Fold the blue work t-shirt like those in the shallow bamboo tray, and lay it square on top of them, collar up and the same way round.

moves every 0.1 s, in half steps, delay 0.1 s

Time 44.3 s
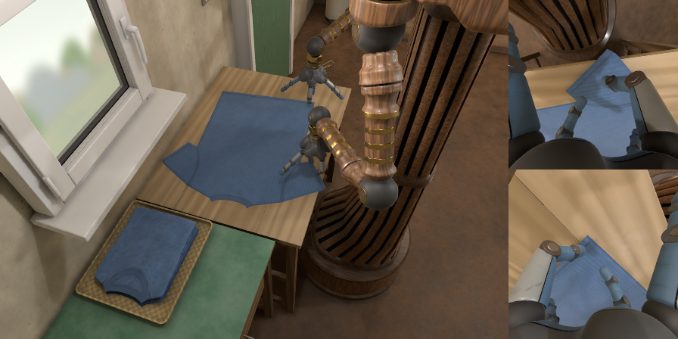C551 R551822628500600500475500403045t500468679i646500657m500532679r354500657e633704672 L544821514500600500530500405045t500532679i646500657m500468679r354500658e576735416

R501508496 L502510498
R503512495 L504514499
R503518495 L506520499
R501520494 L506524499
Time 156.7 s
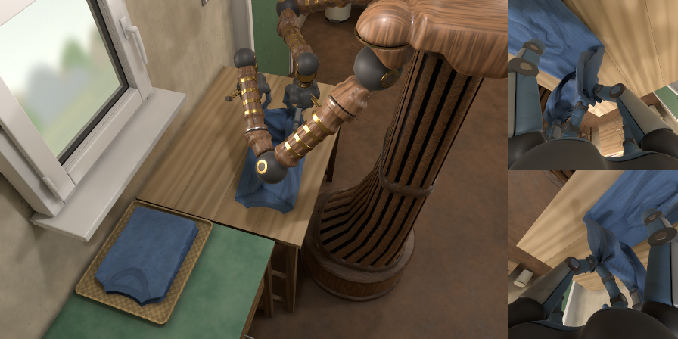C551 R529776552495596526402490520001t500499677i616500677m500520677r385500677e522708636 L487776560513597522403508524001t500508679i616500677m500488679r384500677e500747451

R489504437508500497500e438428408 L487504437510500497500e507474412
R487506441508500499500e448428409 L487506439510500497500e528494429
R490512445508500499500e456432410 L489510443508500497500
R490516449506500497500e469446416 L490516447508500497500
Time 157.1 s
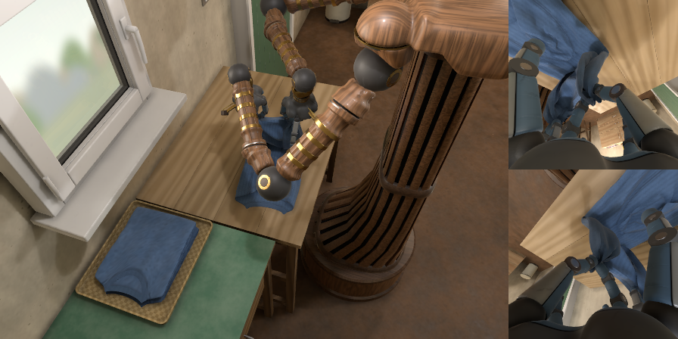C551 R526777538497594534402490519001t500499677i616500677m500520677r385500677e507693614 L484777546515594529403508525001t500508679i616500677m500488679r384500677e503742431

R491520451506500497500e483480428 L491522451506500497500
R491526453506500499500 L491528455506500499500
R493532456504500499500 L492532457506500499500
R492534459502500500500 L491534457
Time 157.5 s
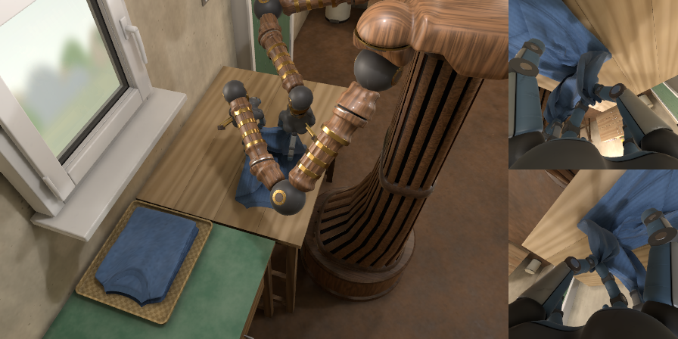C551 R523781527498592539402490518001t500499677i616500677m500520677r385500677e502688596 L481782535517592535404508525001t500508679i616500677m500488679r384500677e514745420

R492536459502500500500 L494536458502500500500
R494538460502498500500 L494538460502500500500
R494538462e505520455 L492536461
R495538464e506518459 L494536462
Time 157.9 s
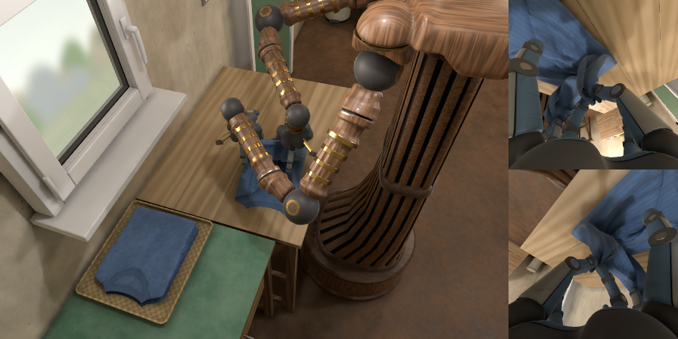C551 R521790517499591542402491518001t500499677i616500677m500520677r385500677e503694585 L479790525517591537404508525001t500508679i616500677m500488679r384500677e523747414

R493536465e507518463 L495536464
R495534466 L493536465
R495534466 L495534464
R495534466 L495532466
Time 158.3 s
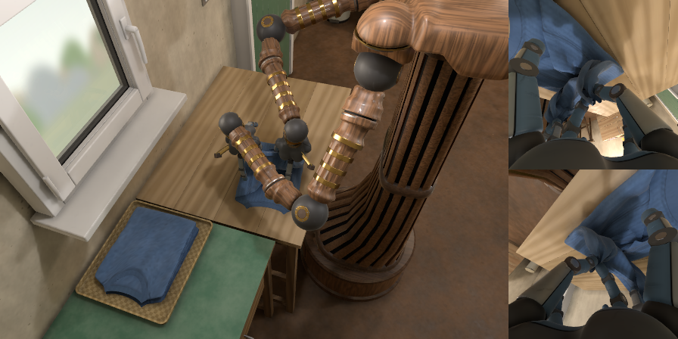C551 R519798509499591542402491518001t500499677i616500677m500520677r385500677e504698576 L477799517518591537404508525001t500508679i616500677m500488679r384500677e528747409

R495532466 L495532468
R496532470 L496530470
R496530472e511514464 L494530471
R496528472e511510464 L496528472
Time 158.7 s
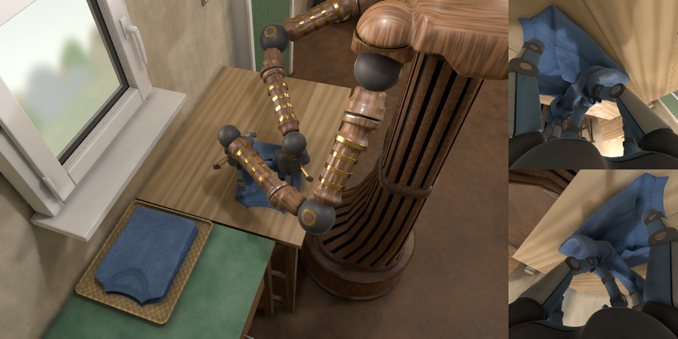C551 R518806502499591542402491518001t500499677i616500677m500520677r385500677e507703568 L476806510518591537404508525001t500508679i616500677m500488679r384500677e533747406

R496526472 L496526472
R496526474 L496524472500500500500
R496524476 L496524474
R496522476 L496524476
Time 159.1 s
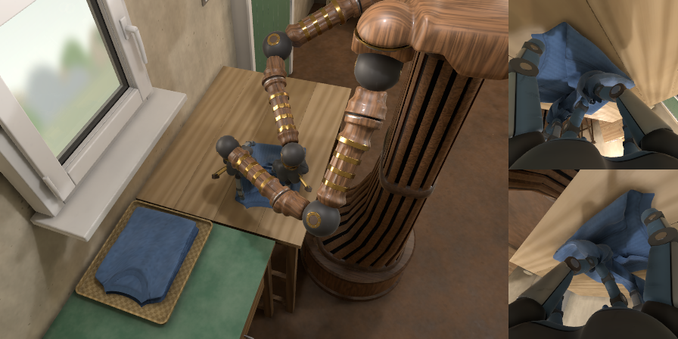C551 R516812496499591542402491518001t500499677i616500677m500520677r385500677e510706561 L474812503518591538404508526001t500508679i616500677m500488679r384500677e536747404

R497522478 L497522480
R499520480 L497518480
R497518482 L499516482
R498516484 L500516484
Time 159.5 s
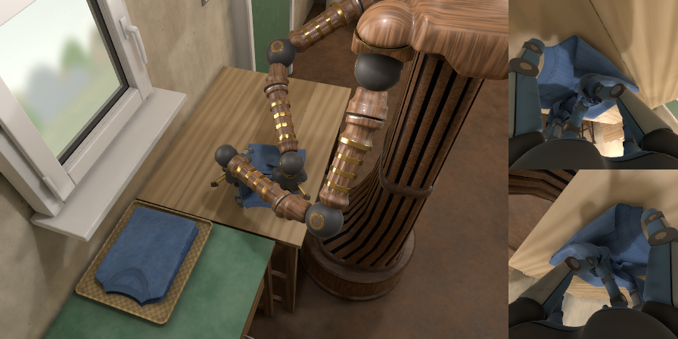C551 R515817490499591542402491518001t500499677i616500677m500520677r385500677e512709555 L473818498518591538404508526001t500508679i616500677m500488679r384500677e538747402

R500514488 L500514486
R501506492 L501508492
R502500498
hold
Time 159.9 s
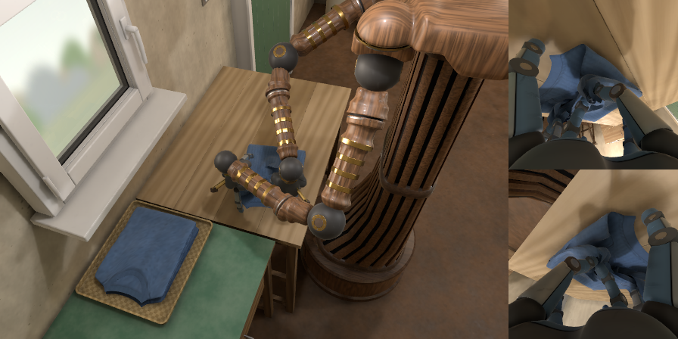C551 R514820487499591542402491518001t500499677i616500677m500520677r385500677e514711552 L473821495518591538404508526001t500508679i616500677m500488679r384500677e539747402

hold
hold
hold
L502496502
R502498502 L503496504
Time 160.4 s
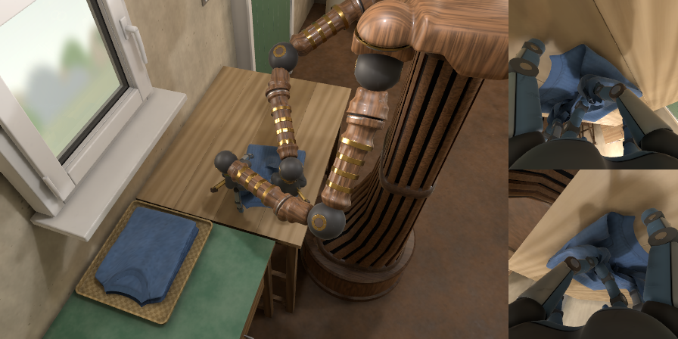C551 R514820487499591542402490517001t500499677i616500677m500520677r385500677e514711552 L472821495518591537404508526001t500508679i616500677m500488679r384500677e539747402

hold
hold
hold
R504500501
R506500501 L500498500
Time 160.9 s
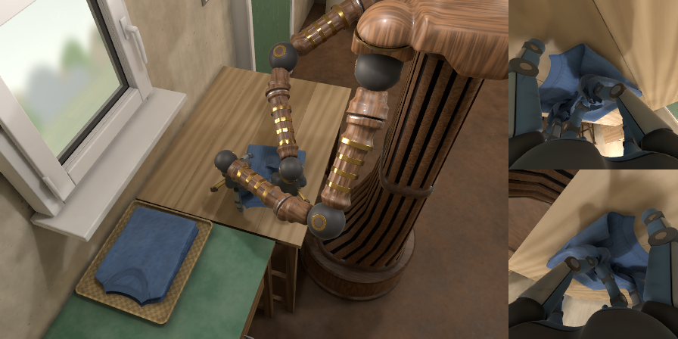C551 R514820488499591542402490517001t500499677i616500677m500520677r385500677e514711552 L473821496518591537404508526001t500508679i616500677m500488679r384500677e539747402

R508498499e500496490 L496498501
R510498497 L494498501
R512498496 L494498501
R514498496 L494498499
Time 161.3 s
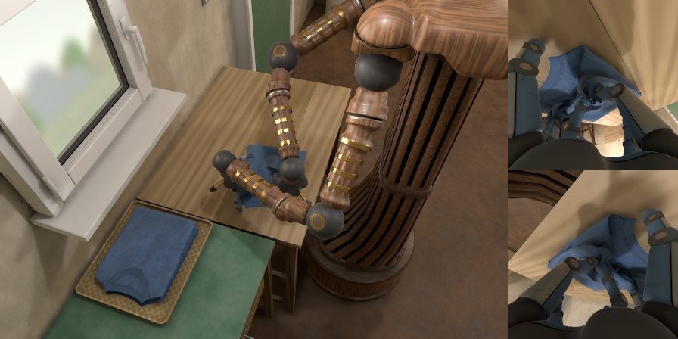C551 R516820487498591542402490517001t500499677i616500677m500520677r385500677e514710551 L471821495518591537404508526001t500508679i616500677m500488679r384500677e538747402

R514498496 L494498499
R514498496 L492498499
R512498496 L492498501
R510498497 L494498501
